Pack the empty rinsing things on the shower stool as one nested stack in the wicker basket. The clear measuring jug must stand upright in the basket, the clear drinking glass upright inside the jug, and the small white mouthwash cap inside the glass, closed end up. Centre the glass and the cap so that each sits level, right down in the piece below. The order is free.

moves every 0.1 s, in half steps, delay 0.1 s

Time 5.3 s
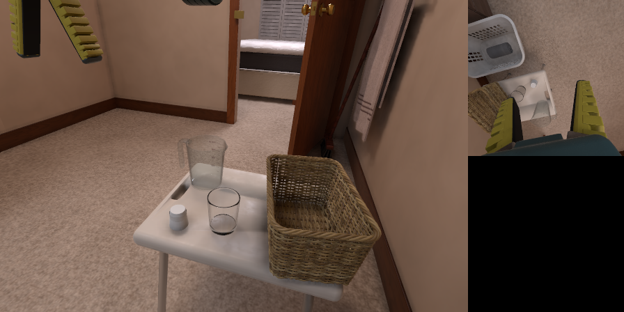C527 R432510351500600500404500528092e481475402

hold
B495500500
B484500500
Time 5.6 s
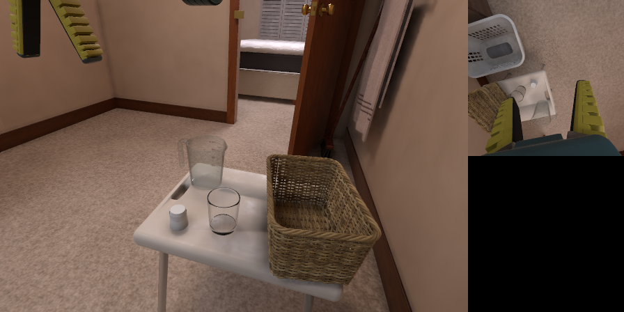C527 R432509351500600500404500528092e481475403

B468500500
B454500500
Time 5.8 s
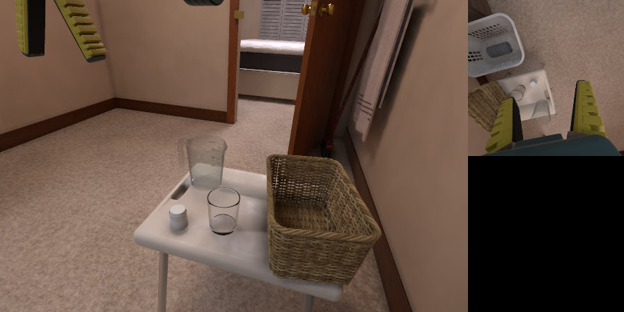C527 R434509356500600500404500528092e483475408

B445500500
B442501500
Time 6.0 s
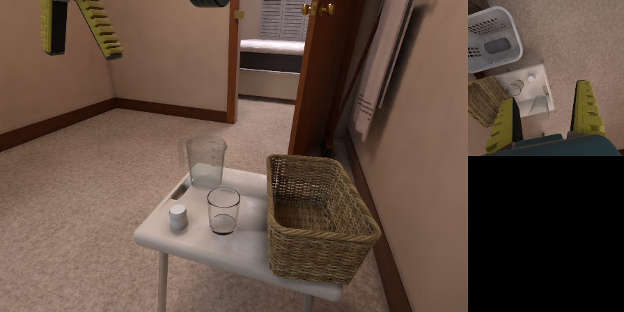C527 R437510368500600500404500528092e486475419

B445501500
B452500500
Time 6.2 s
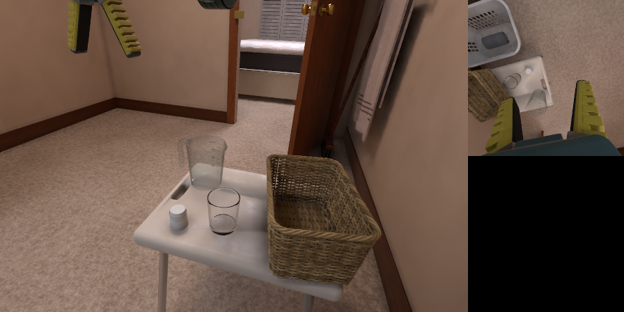C527 R440510377500600500404500528092e488475425

B464500500
B480500500
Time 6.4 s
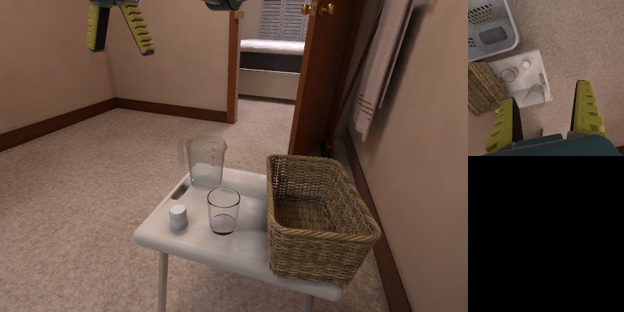C527 R442510387500600500404500528092e491475436

hold
hold
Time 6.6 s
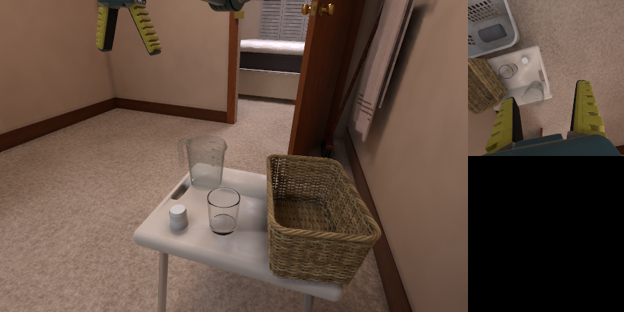C527 R443510390500600500404500528092e492475441

hold
hold
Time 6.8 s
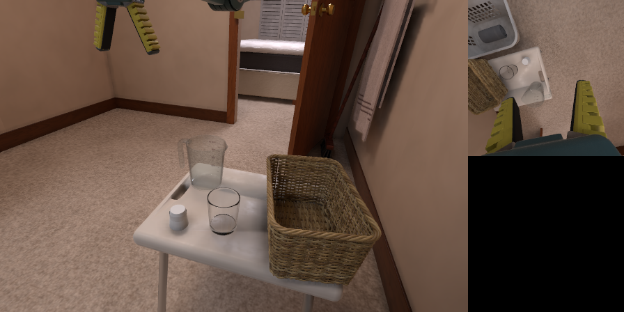C527 R443510389500600500404500528092e492475441

hold
hold
R506512497500494500466
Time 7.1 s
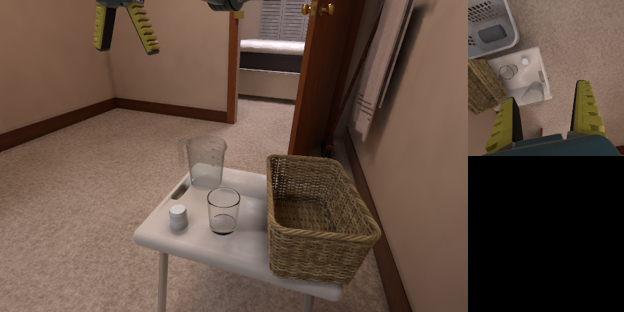C527 R443510389500600500404500528092e492475441

R514526491500486500500
R523544487500476500500
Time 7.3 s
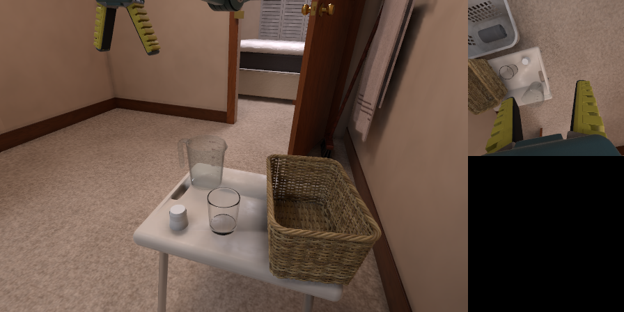C527 R444511388500600500403500525085e493476441

R530554482500468500500
R532562481500464500500
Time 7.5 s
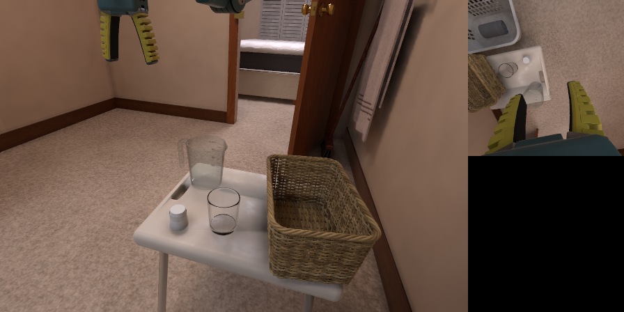C527 R446515387500600500402500518067e493476441

R532562481500464500500
R532564481498464499500
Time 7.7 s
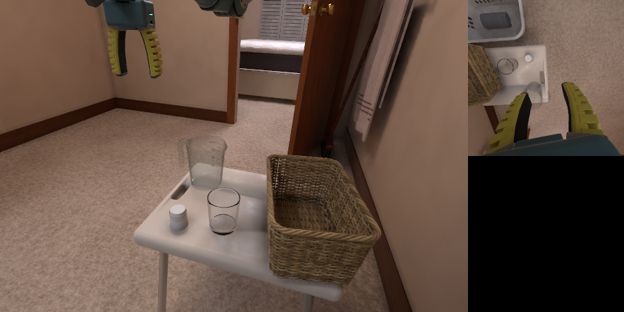C527 R450523385500600501400500502058e495479443

R533562479498464499500
R533562479500464500500
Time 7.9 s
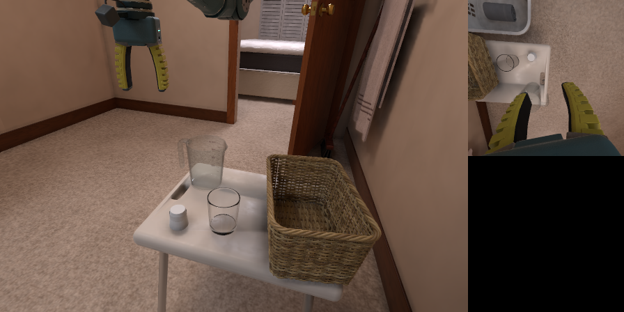C527 R454530383500600500401500488058e497481443

R532562478500464500500
R531562480498464499500
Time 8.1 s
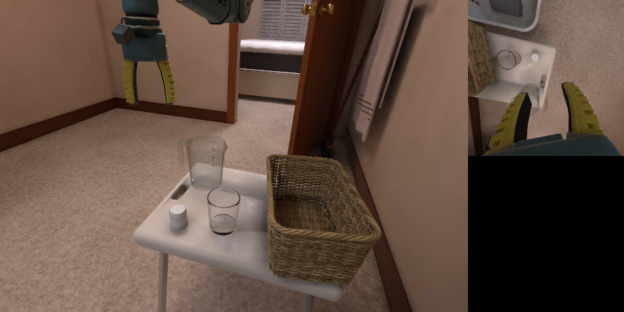C527 R457537380500600501403500475058e497483443

R532562481497464501500
R532562481497464501500
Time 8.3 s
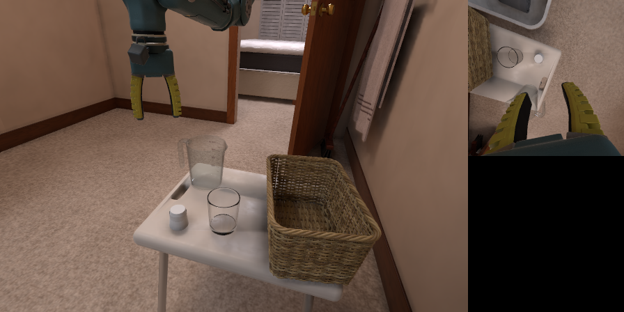C527 R460543378500600501407500462058e498484443

R533562479498464499500
R531562480500466500500
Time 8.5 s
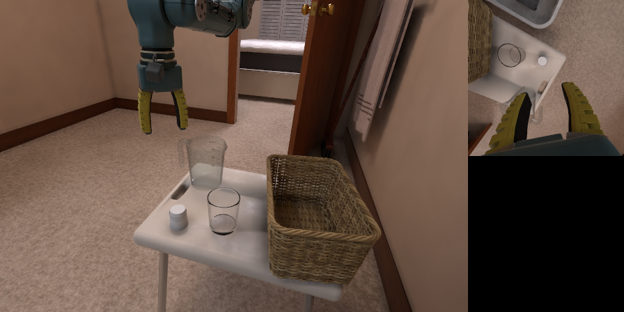C527 R464550376500600500413500450058e498486442

R530560482500468500500
R525548486498472499500
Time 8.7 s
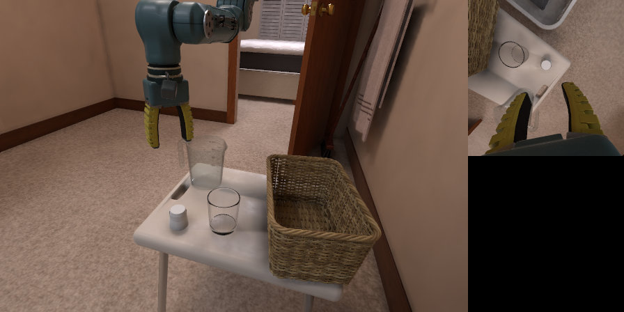C527 R467557374500600501420500440058e499487440

R517532489498480499500
R510516494
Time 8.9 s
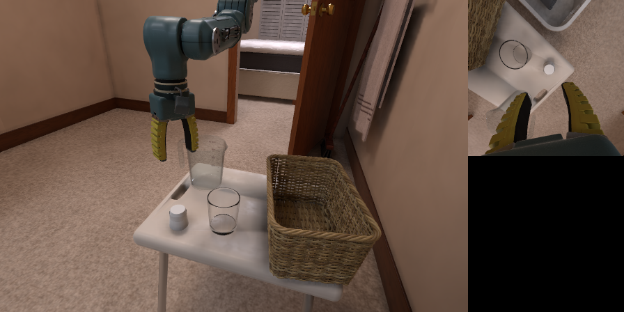C527 R469561373500600500425500434058e499488440

hold
hold
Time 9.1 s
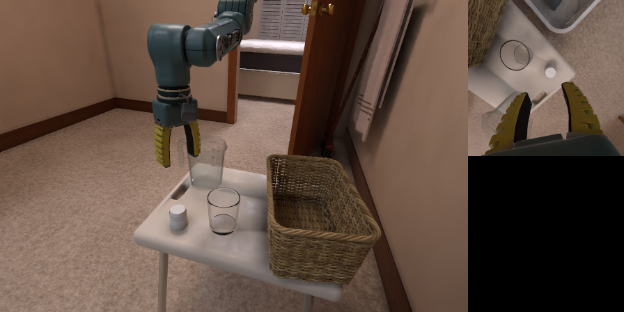C527 R471563372500600500428500431058e499488439

R499500502500500500500
R498502499
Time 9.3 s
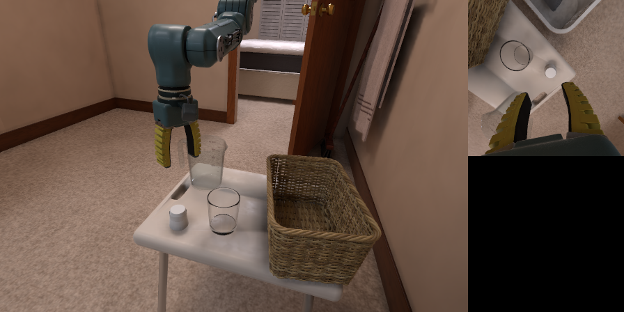C527 R471563372500600500428500431058e499488439

R498510499
R496522498
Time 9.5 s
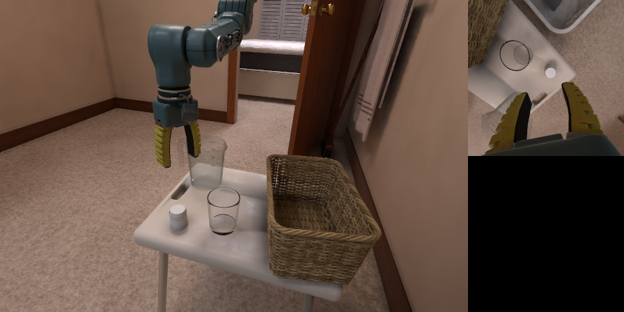C527 R470563372500600500428500431058e499489439

R495544497
R494564495
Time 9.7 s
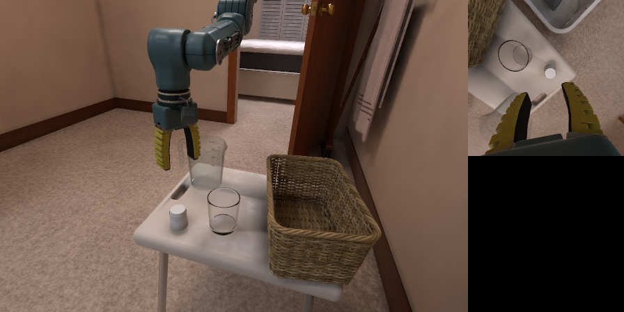C527 R470565372500600500428500431058e499489438

R493580492
R491588491
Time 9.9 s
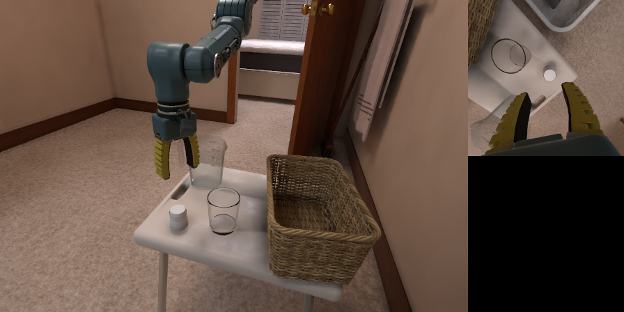C527 R469574371500600501428501430058e498491434

R491588491
R492584494
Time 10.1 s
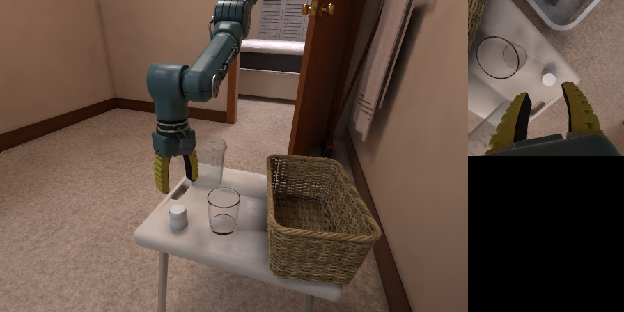C527 R468584370501600501428501430058e496492429

R496568498
R498550499
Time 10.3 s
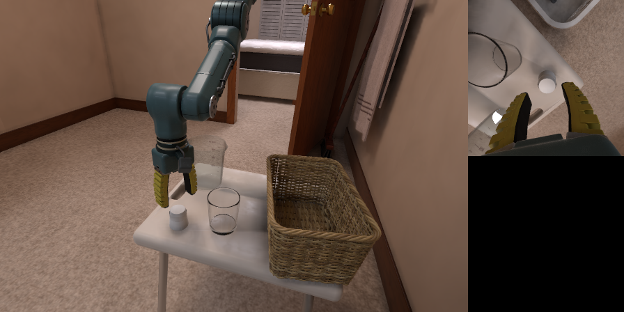C527 R468592369501600501428501431058e495493424

R500532500
R501520498
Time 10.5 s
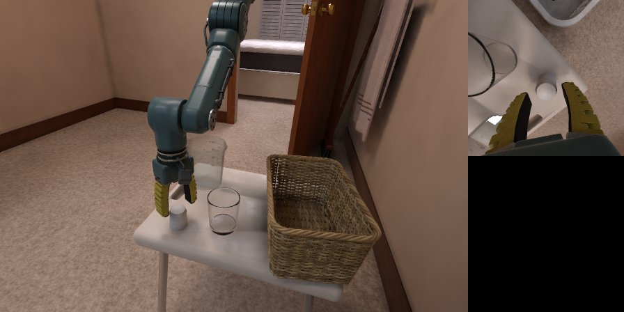C527 R468596369500600501428501431058e495493422

R500510500
hold
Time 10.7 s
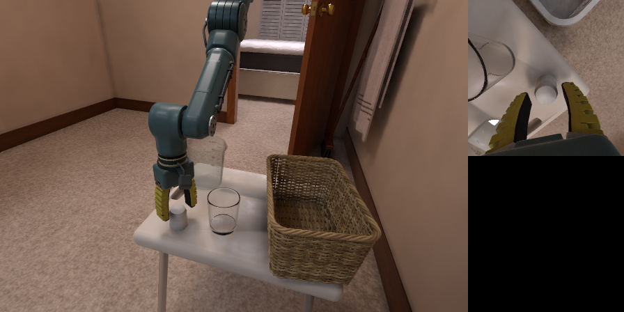C527 R468598369500600500428500431058e494493420

hold
hold
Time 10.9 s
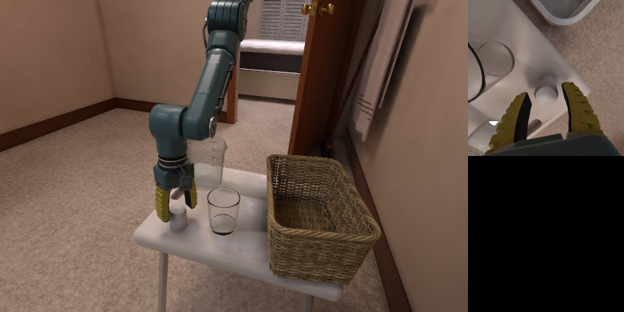C527 R468599369500600500428500431058e494493421

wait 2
R500500500500500500475
hold
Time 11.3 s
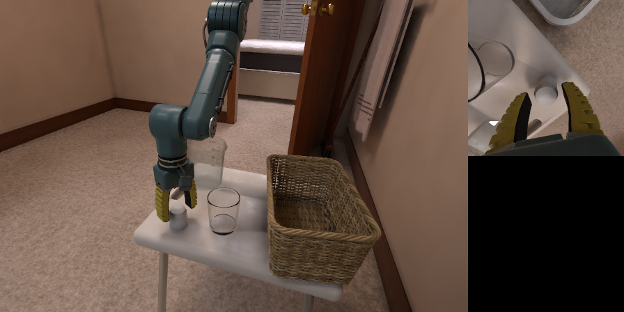C527 R468599369500600500428500431058e494493421

hold
hold
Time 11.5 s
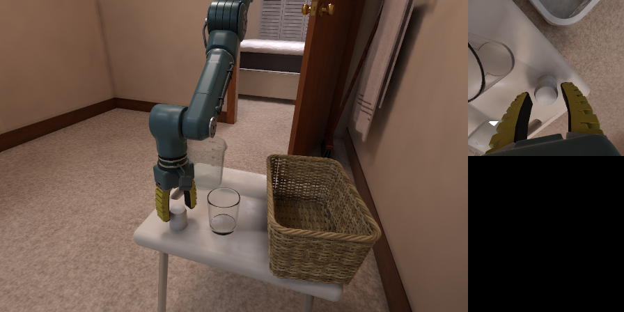C527 R468599369500600500428500431051e494493421

hold
hold
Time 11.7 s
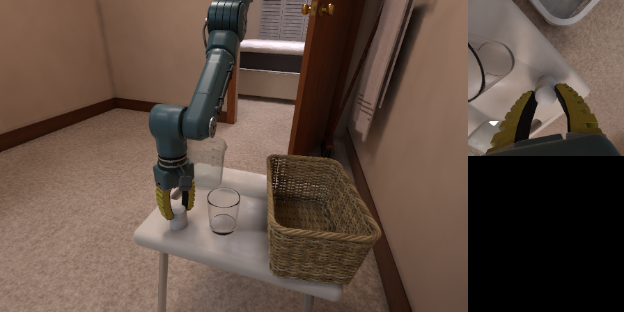C527 R468599369500600500428500431037e494493421

hold
hold
R500486500
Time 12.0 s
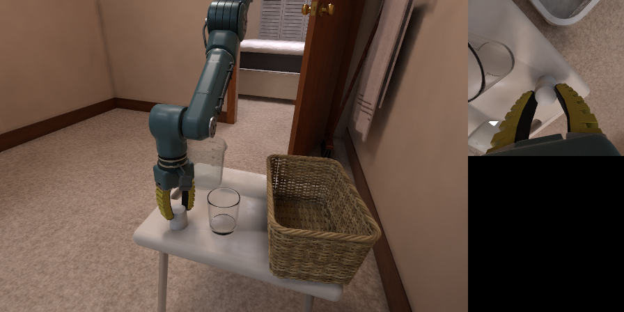C527 R468599369500600500428500431037e494493421

R502468501
R504442500
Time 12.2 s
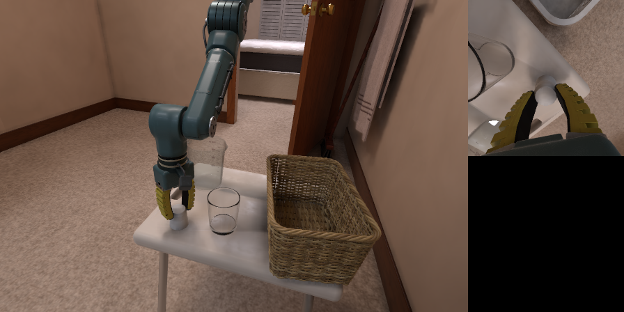C527 R468596369500600500428500431037e495493423

R507420499
R519404498
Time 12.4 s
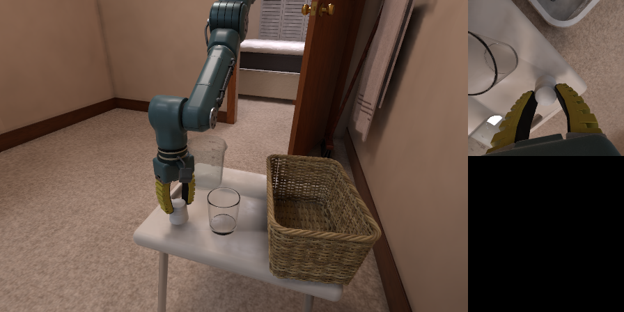C527 R468592370500600500428500431037e496493426

R535404498
R560424497
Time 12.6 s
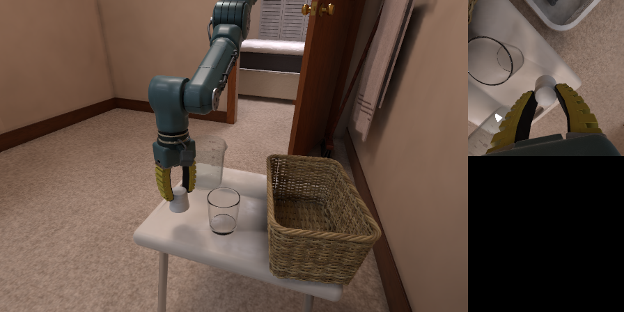C527 R470579369500600500428500431037e499491434

R577452495
R589482497
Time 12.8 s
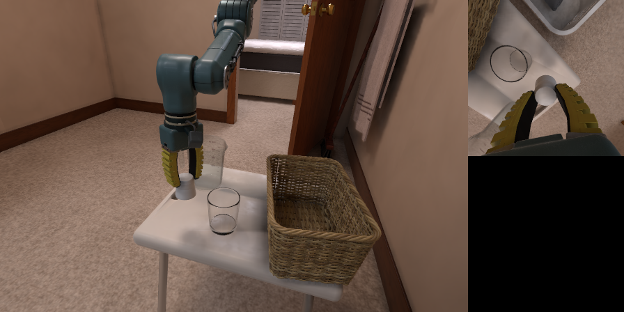C527 R477572369500600500428500431037e501490437

R589502497
R569508497
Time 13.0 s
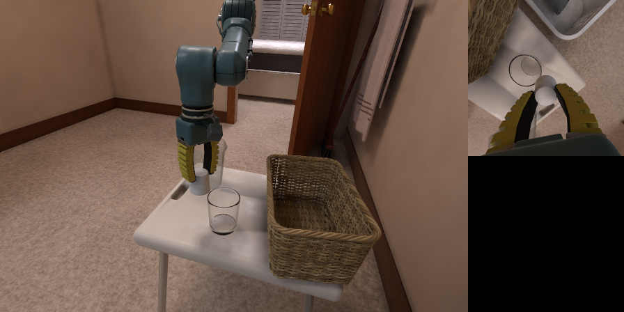C527 R487571369500600500428500431037e503491439

R546508499
R521504499
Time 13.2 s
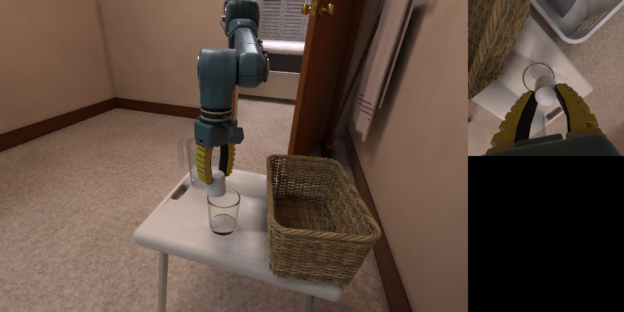C527 R494572368500600500428500431037e504491439

hold
hold
